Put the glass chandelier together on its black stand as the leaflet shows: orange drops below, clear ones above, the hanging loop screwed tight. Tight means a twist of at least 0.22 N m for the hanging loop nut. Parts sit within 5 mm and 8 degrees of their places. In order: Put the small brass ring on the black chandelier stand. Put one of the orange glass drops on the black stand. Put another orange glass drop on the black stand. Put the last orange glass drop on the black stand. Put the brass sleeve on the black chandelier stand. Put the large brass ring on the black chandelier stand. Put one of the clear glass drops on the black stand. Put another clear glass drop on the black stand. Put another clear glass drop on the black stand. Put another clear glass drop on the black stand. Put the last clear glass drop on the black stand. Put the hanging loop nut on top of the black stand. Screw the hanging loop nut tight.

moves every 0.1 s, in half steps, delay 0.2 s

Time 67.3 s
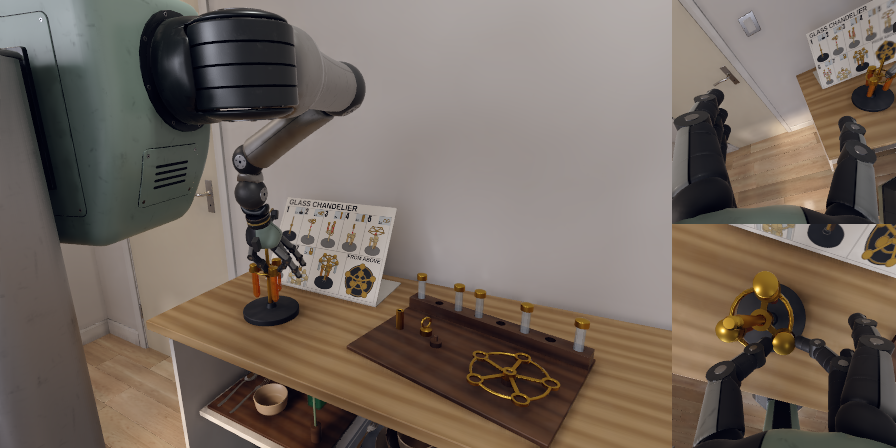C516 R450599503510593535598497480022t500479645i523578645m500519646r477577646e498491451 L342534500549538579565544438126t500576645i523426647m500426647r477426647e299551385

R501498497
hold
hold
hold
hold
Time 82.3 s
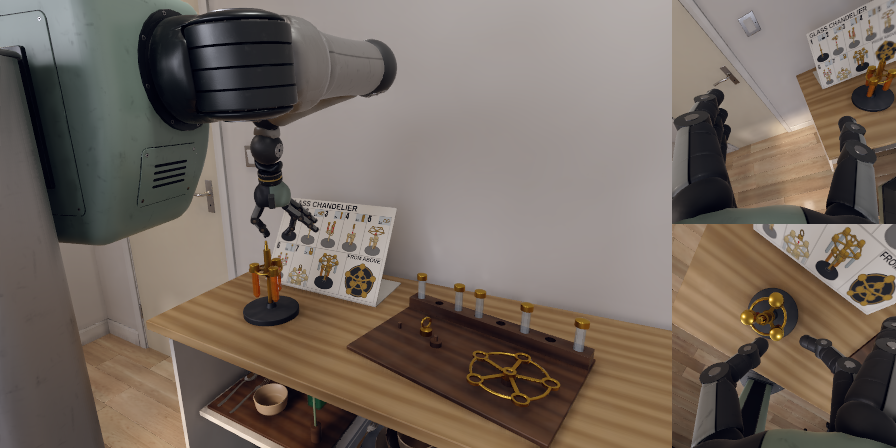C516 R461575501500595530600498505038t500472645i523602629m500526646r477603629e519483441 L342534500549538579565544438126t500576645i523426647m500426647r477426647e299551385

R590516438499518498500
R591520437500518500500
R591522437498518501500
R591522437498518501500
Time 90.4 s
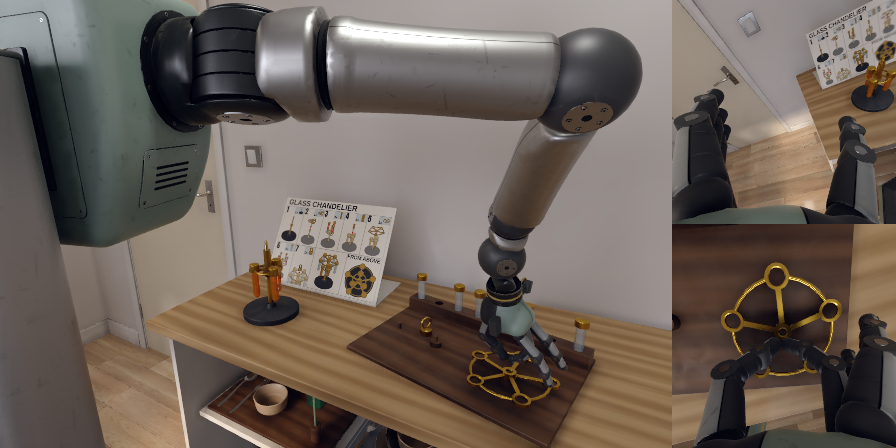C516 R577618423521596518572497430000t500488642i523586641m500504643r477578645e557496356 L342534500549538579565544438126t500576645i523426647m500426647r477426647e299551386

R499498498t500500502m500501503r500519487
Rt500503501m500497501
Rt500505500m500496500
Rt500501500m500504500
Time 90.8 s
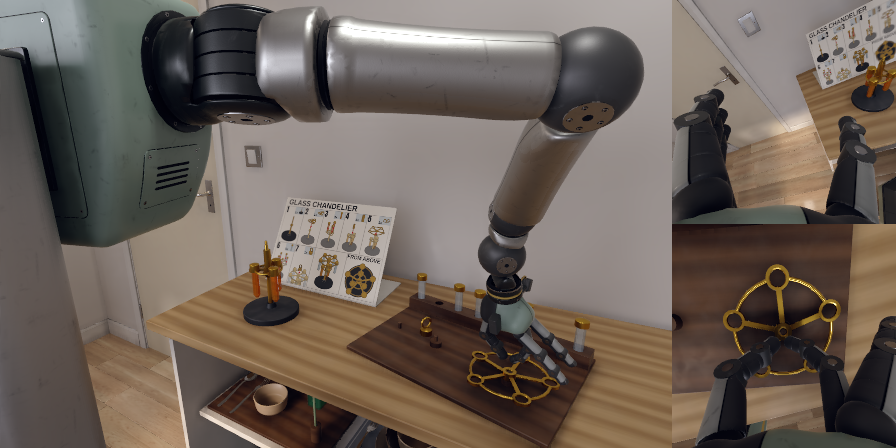C516 R577618423521596518572497430002t500487645i523602630m500507647r477602630e557496356 L342534500549538579565544438126t500576645i523426647m500426647r477426647e299551386

R499500498500496500500t500496500m500509500
R499502498500494500500t500491500m500512500
R499502498500496500500t500489500m500512500
Rt500488500m500512500
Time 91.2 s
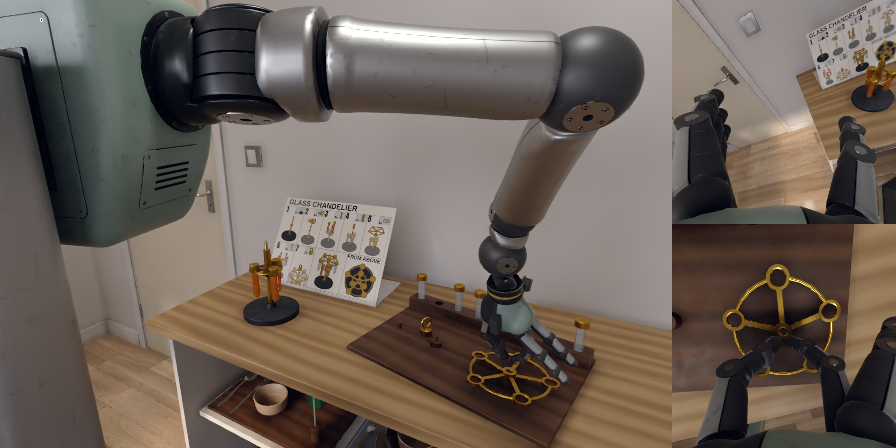C516 R577618423521596518573497432009t500486645i523603629m500513647r477603629e557496356 L342534500549538579565544438126t500576645i523426647m500426647r477426647e299551386

Rt500489500m500511500
Rt500492500
hold
hold
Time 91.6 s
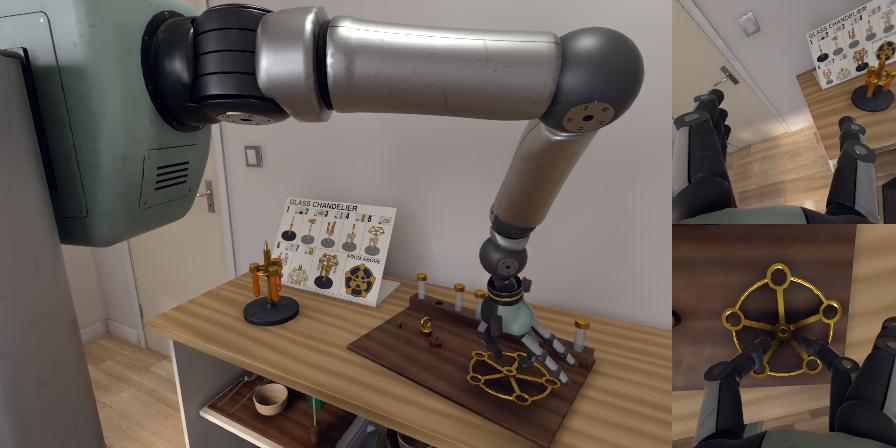C516 R577619423521596518574497433034t500474645i523603629m500525647r477603629e557497356 L342534500549538579565544438126t500576645i523426647m500426647r477426647e299551386

hold
hold
R499518498
R497536499t500502500m500498500
R497538499500498500500t500505500m500495500
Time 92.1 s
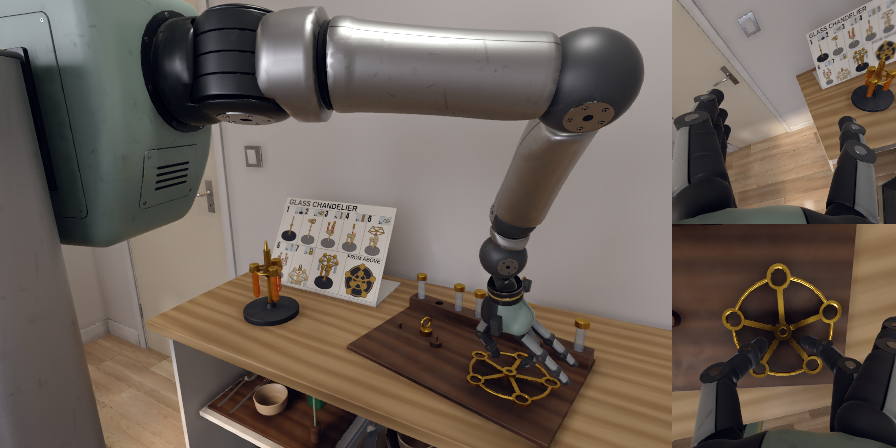C516 R577621423521596518574497433038t500472645i523603629m500527647r477603629e557497357 L342534500549538579565544438126t500576645i523426647m500426647r477426647e299551386

R499530498
R499520498t500505500m500495500
R498510496t500505500m500495500
R497504499t500505500m500495500
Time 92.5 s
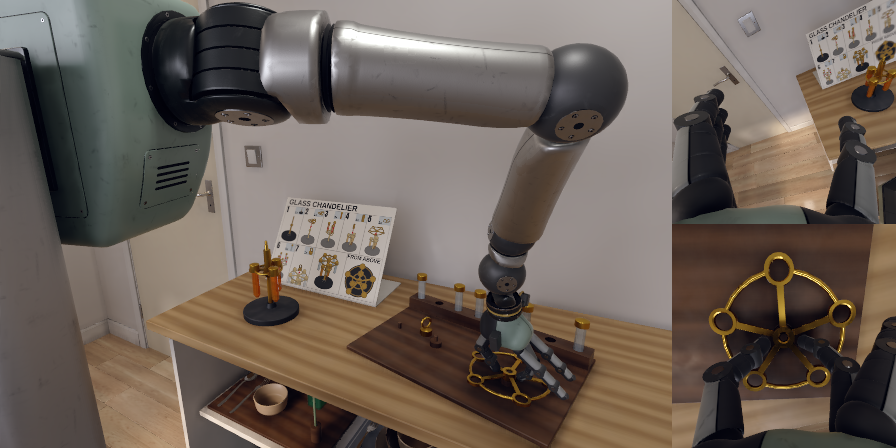C516 R578627423520596519574497433029t500476645i523603629m500522647r477603629e557500362 L342534500549538579565544438126t500576645i523426647m500426647r477426647e299551386

R497500499t500505500m500495500
Rt500500499m500495500
Rt500503499i500499500m500495498
R499498498t500509497i500497503m500487495r500495504
Rt500515495i500494505m500480491r500494505
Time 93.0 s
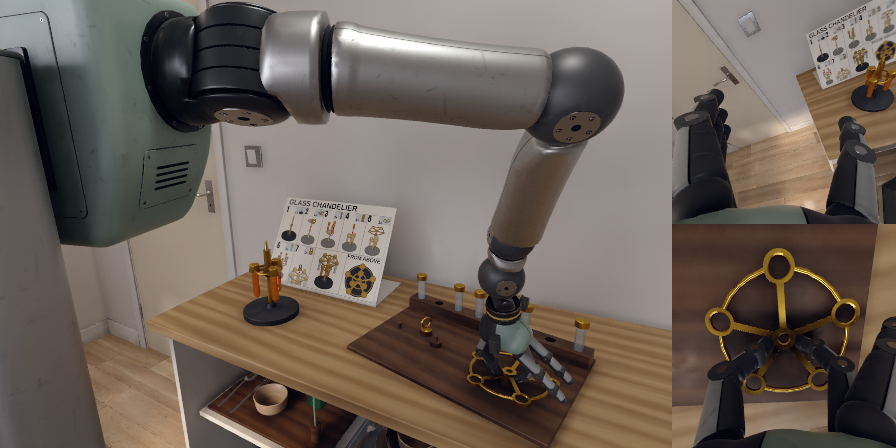C516 R577628423521596519574497433021t500479645i523602629m500518647r477603629e557500362 L342534500549538579565544438126t500576645i523426647m500426647r477426647e299551386

Rt500515494i500494505m500479490r500494505
Rt500511496i500492506m500485494r500494505
Rt500506498i500494505m500491497r500494505
R497496499i500497502r500493505
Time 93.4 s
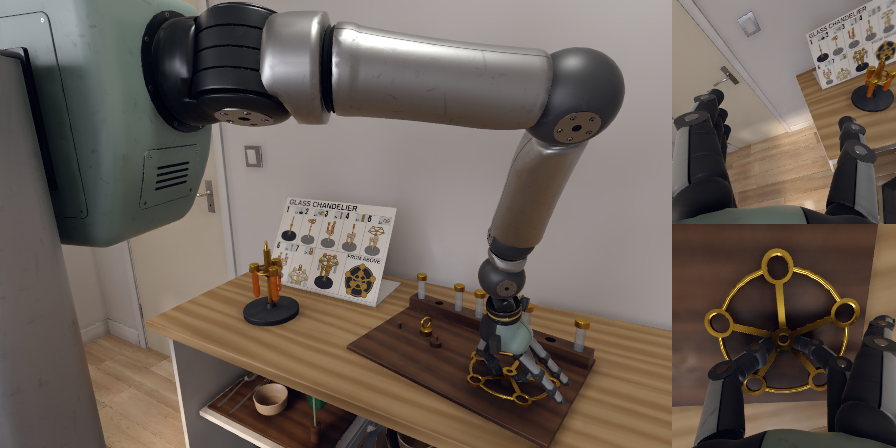C516 R577628423520596519574497433018t500481644i523593637m500517646r477596635e557500362 L342534500549538579565544438126t500576645i523426647m500426647r477426647e299551386

Rm500490497r500493504
Ri500499500r500495503
Ri500497502r500494503
Ri500496502r500493504
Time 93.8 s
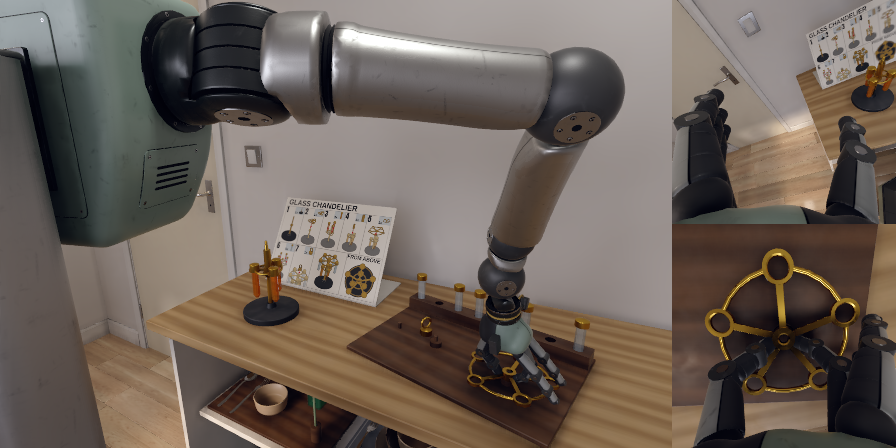C516 R577628423520596519574497433019t500481645i523588640m500518647r477588640e557500362 L342534500549538579565544438126t500576645i523426647m500426647r477426647e299551386

Ri500495503
Ri500497501r500495503
Ri500497501
hold
Ri500496502
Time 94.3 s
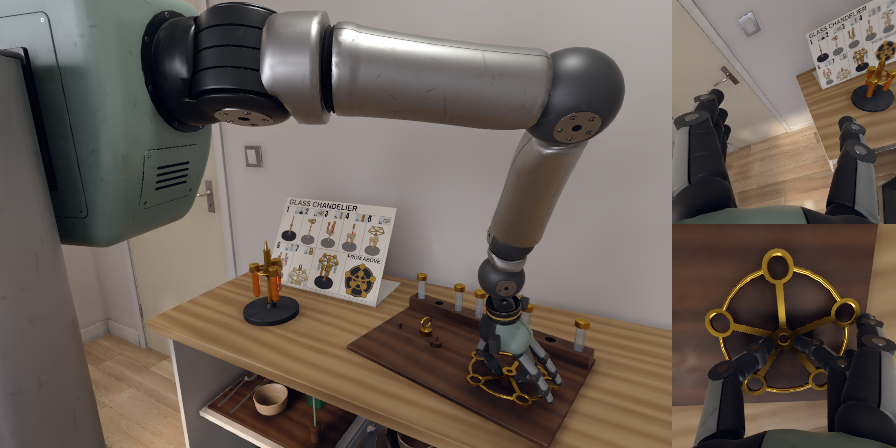C516 R577628423521596519574497433019t500481645i523582643m500517647r477580645e557500362 L342534500549538579565544438126t500576645i523426647m500426647r477426647e299551386

Ri500495502r500500499
hold
hold
Rr500498501
hold
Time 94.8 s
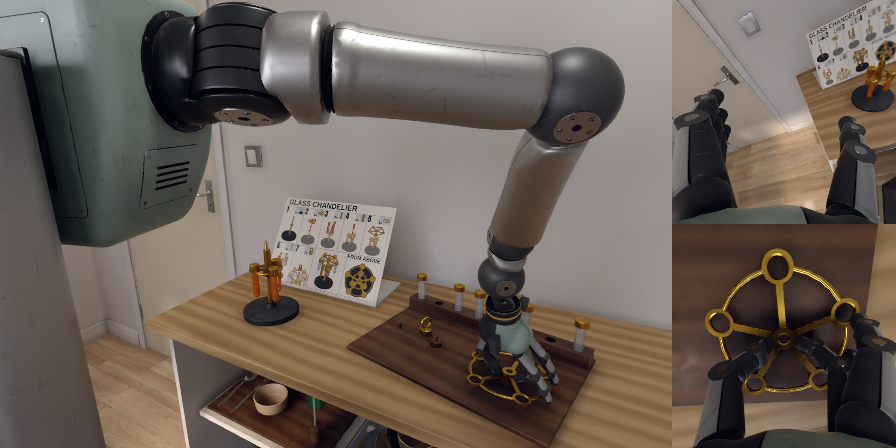C516 R577628423521596519574497433019t500481645i523577645m500517647r477580644e557500362 L342534500549538579565544438126t500576645i523426647m500426647r477426647e299551386

hold
Rt500507498m500488496
Rt500509497m500486495
Rt500510496m500484493
Rm500484494
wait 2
R497492499
R499486498
R499478498t500511496m500483493
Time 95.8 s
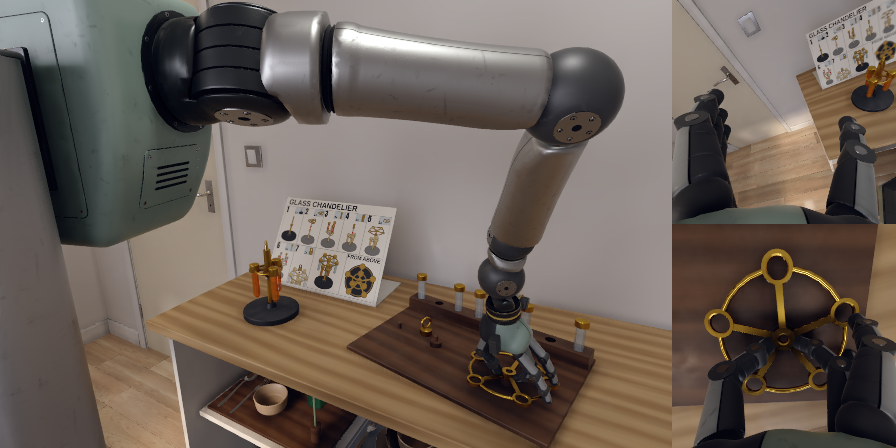C516 R577628423521596519574497433018t500481645i523577645m500517646r477579645e557500362 L342534500549538579565544438126t500576645i523426647m500426647r477426647e299551386

R497470499t500510497m500484494
R497464499t500511496m500482492
R497462499t500513495m500480491
R500472500t500514494m500478490
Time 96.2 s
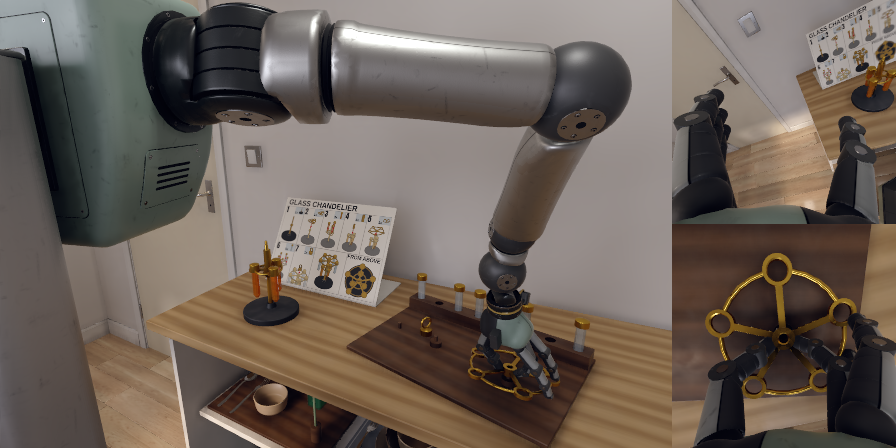C516 R577624423520596519574497433018t500481645i523577645m500517646r477579645e557498358 L342534500549538579565544438126t500576645i523426647m500426647r477426647e299551386

R499486498
hold
Rt500514495
R496494500
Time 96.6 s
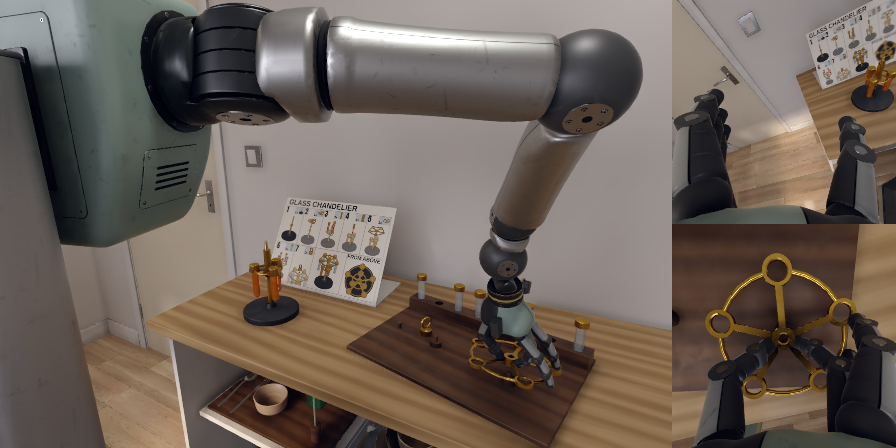C516 R577619423520596519574497433017t500482644i523577645m500516646r477579645e557497356 L342534500549538579565544438126t500576645i523426647m500426647r477426647e299551386

R484480508
R467462519502498499500
R445452534502496499500
R428450545502496499500
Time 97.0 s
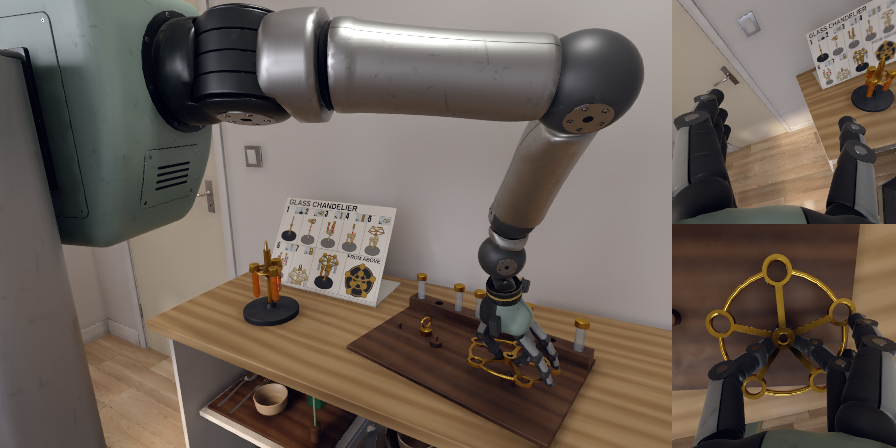C516 R574616426520596519575497434017t500482645i523577645m500516646r477579645e557496355 L342534500549538579565544438126t500576645i523426647m500426647r477426647e299551386

R419452552501496497500
R419456552501496497500
R417458553500494500500
R419458552500494500500e503494561
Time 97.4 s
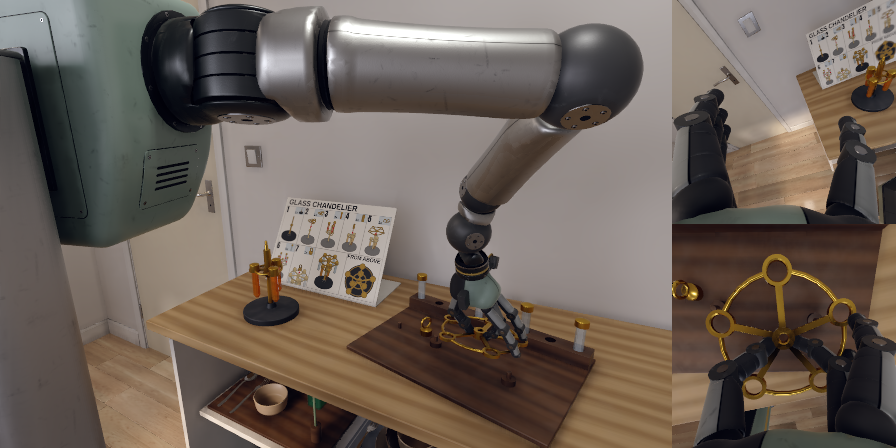C516 R558606436521595521577497436017t500482645i523577645m500516646r477579645e558496360 L342534500549538579565544438126t500576645i523426647m500426647r477426647e299551386

R417458553502494499500e501492569
R417460553502496499500e498492577
R414462552502496499500
R417460553501494497500
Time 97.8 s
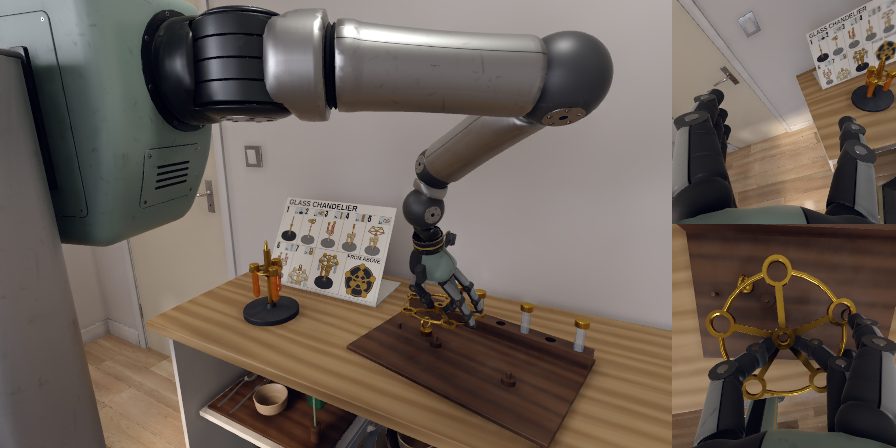C516 R542599446521595522579497439017t500482645i523577645m500516646r477579645e558495375 L342534500549538579565544438126t500576645i523426647m500426647r477426647e299551386

R417462553
R415462554500496500500
R417464553502494499500
R416466551502494499500e460476598
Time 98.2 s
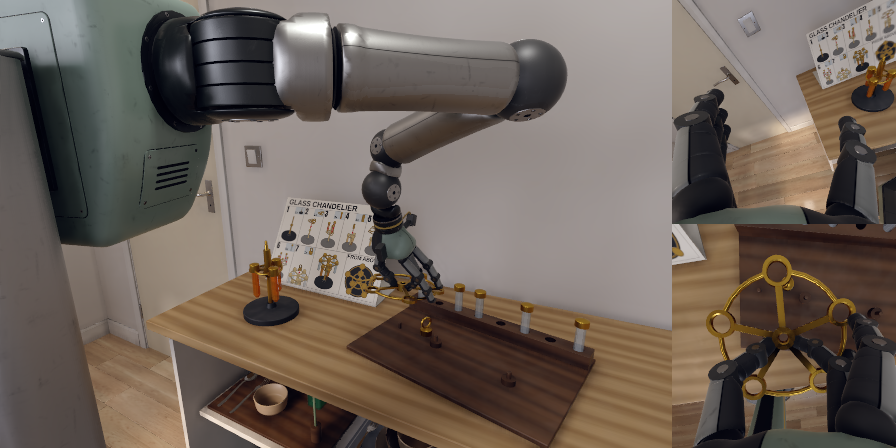C516 R524591458521595523581497441017t500482645i523577645m500516646r477579645e554493395 L342534500549538579565544438126t500576645i523426647m500426647r477426647e299551386

R414466552502496499500e447450609
R417466553502496499500e438444605
R417466553502494499500e431448595
R417468553e427454586
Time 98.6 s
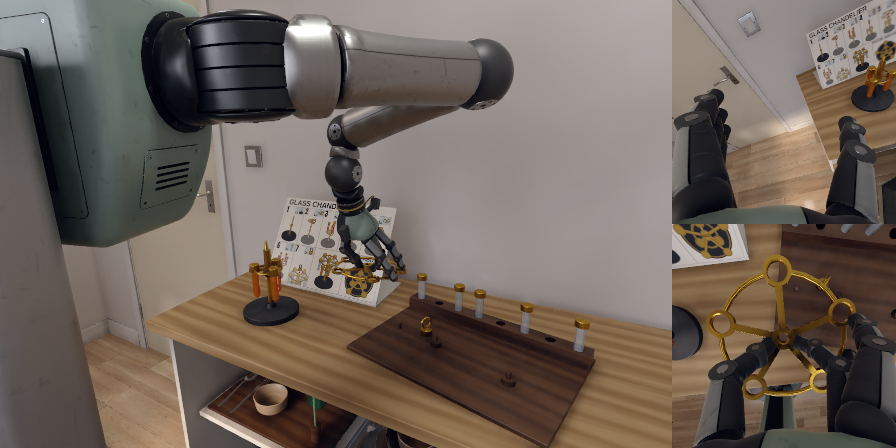C516 R506584470521595525583497445017t500482645i523577645m500516646r477579645e543485417 L342534500549538579565544438126t500576645i523426647m500426647r477426647e299551386

R417470553500496500500e426462575
R417470553502494499500e418460570
R415470554502494499500e414468565
R417472553502494499500e422482554
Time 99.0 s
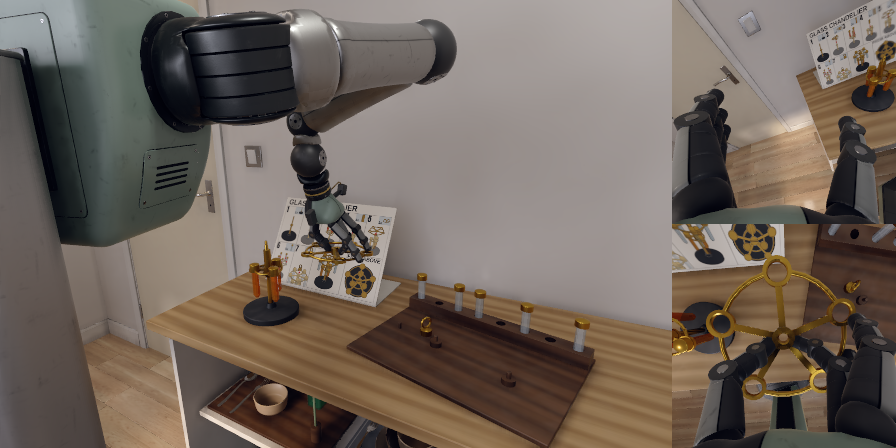C516 R487578483520594526585496448017t500482645i523577645m500516646r477579645e527476434 L342534500549538579565544438126t500576645i523426647m500426647r477426647e299551386

R414476552502494499500e419490549
R414478552e410480545
R415480554503496501500e403474539
R416484555504494500500e405486534
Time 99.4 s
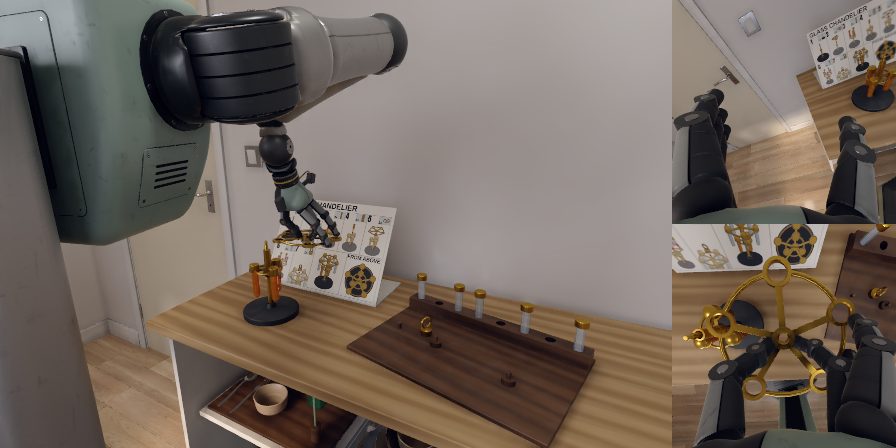C516 R466572496520594528587495451017t500482645i523577645m500516646r477579645e508471445 L342534500549538579565544438126t500576645i523426647m500426647r477426647e299551385

R417498553504494498500
R419508549502494499500
R447518533
R476522514503498501500
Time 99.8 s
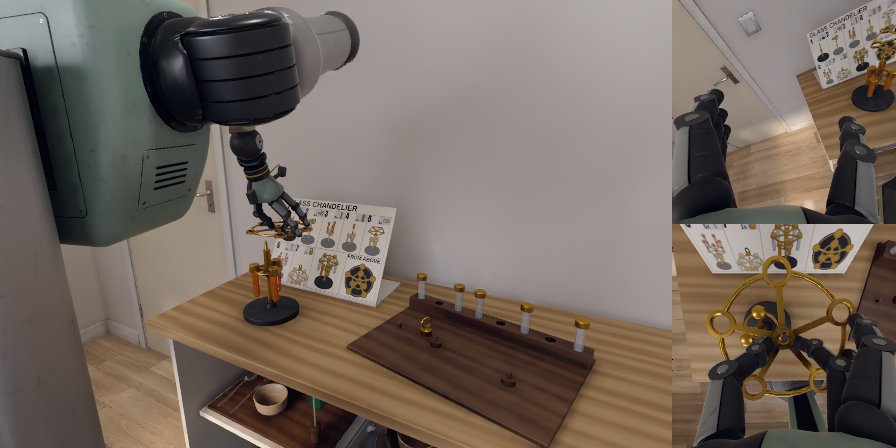C516 R450572507520593529589495454017t500482645i523577645m500516646r477579645e488472452 L342534500549538579565544438126t500576645i523426647m500426647r477426647e299551385

R496514502
hold
hold
R500496496
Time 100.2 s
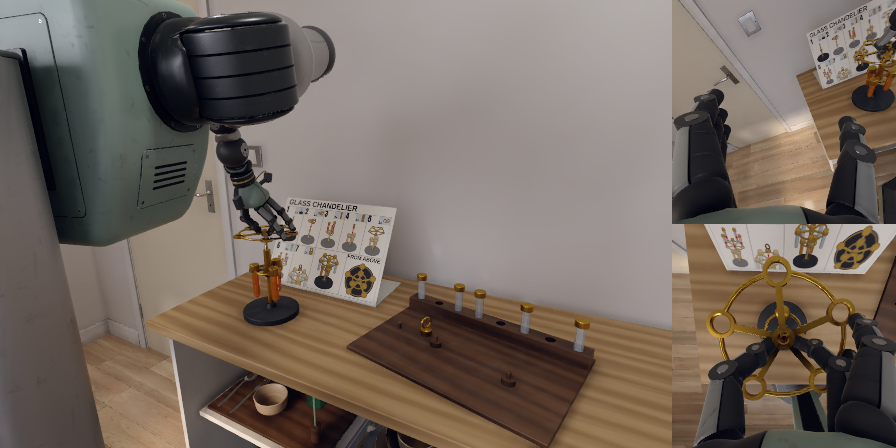C516 R445576511520593530589496455017t500482645i523577645m500516646r477579645e484475453 L342534500549538579565544438126t500576645i523426647m500426647r477426647e299551385

hold
hold
R503498496
R504498496
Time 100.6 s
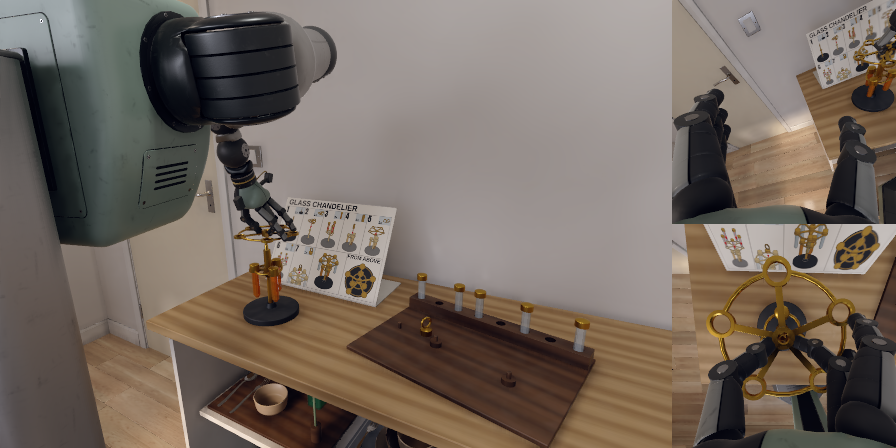C516 R444575511520593531589496455017t500482645i523577645m500516646r477579645e484475453 L342534500549538579565544438126t500576645i523426647m500426647r477426647e299551385

hold
hold
hold
hold
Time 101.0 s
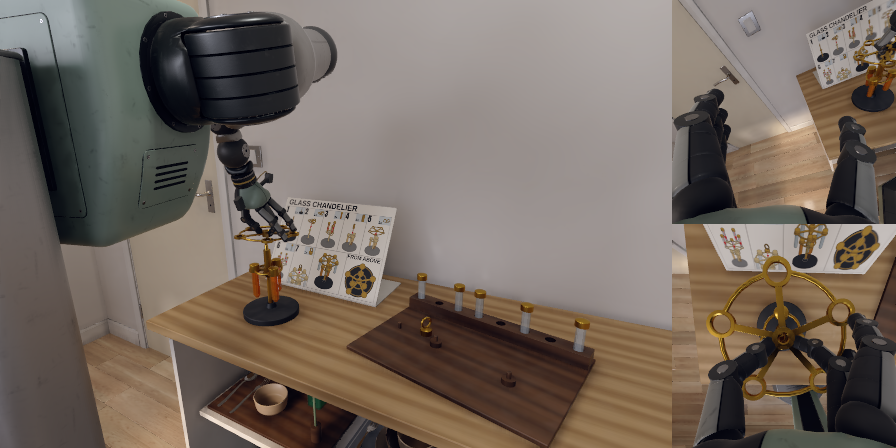C516 R445576511519593531589496455017t500482645i523577645m500516646r477579645e485475453 L342534500549538579565544438126t500576645i523426647m500426647r477426647e299551385

R500500496
R499504494502500499500
R499506494
R499506494502500499500
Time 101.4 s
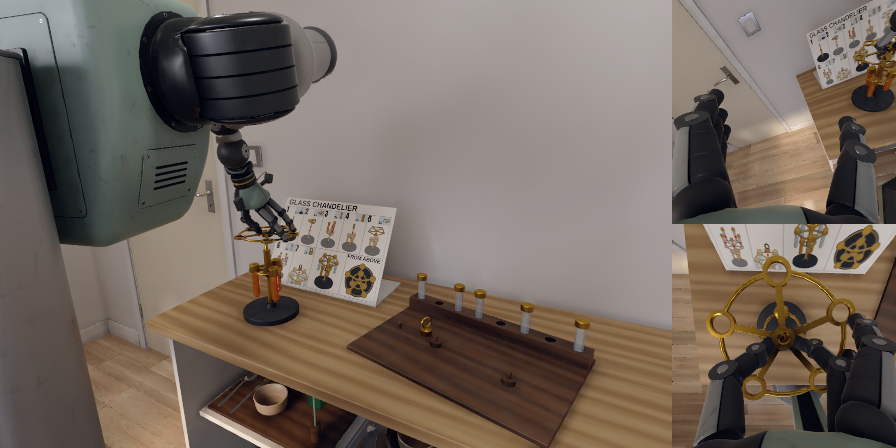C516 R444577511520593531589496455017t500482645i523577645m500516646r477579645e484475453 L342534500549538579565544438126t500576645i523426647m500426647r477426647e299551385

R499506494504502498500
R499506494
R502506495
R503506496
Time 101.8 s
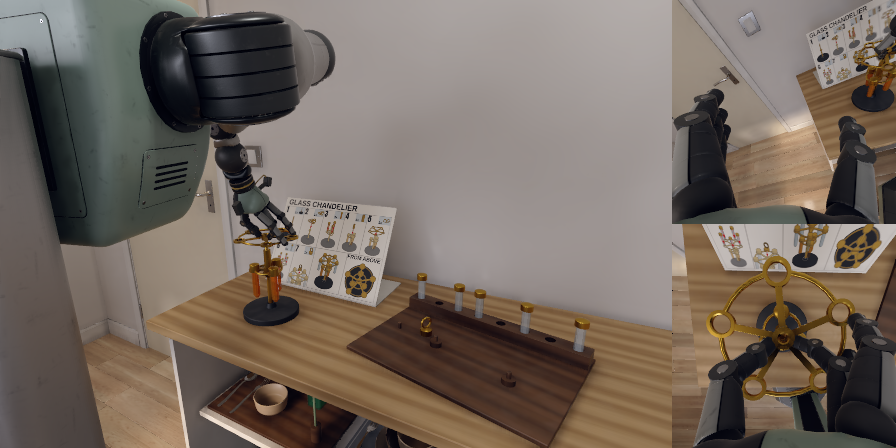C516 R444579510521592532589496455017t500482645i523577645m500516646r477579645e483476454 L342534500549538579565544438126t500576645i523426647m500426647r477426647e299551385

R501506497
R501506497
R501506497
R501506497
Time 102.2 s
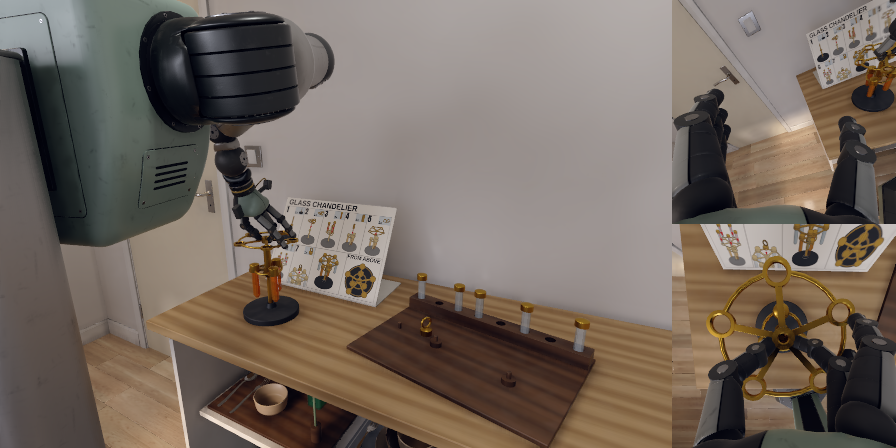C516 R444581510521592532589496455017t500482645i523577645m500516646r477579645e483478454 L342534500549538579565544438126t500576645i523426647m500426647r477426647e299551385

hold
hold
hold
hold
